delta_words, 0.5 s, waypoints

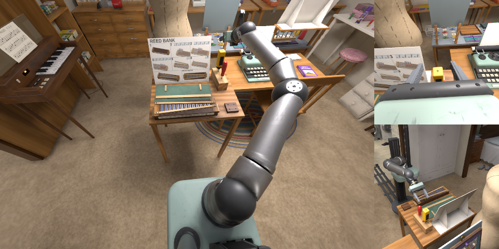R 241 374 886, -13 49 86, 99 0 15, 70. Camera 1447, 0 82 57, 100 0 0

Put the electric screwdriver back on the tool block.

done
